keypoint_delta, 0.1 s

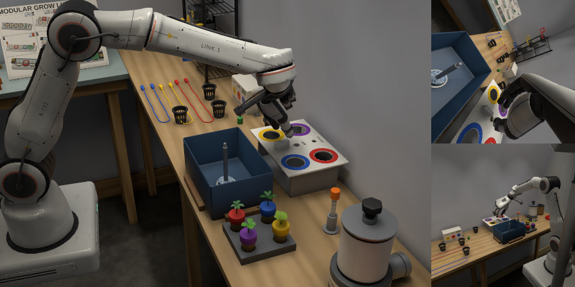R 159 641 1120, 42 89 15, -33 -1 94, 36, tips 21 38 177, 33 95 178, 9 95 178, -14 57 94, -30 55 85. Base. Camera 800, -2 52 85, 100 3 0

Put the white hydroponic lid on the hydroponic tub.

R500503500501501496498501504t500500500i500501500m500500500r500500501l500500500
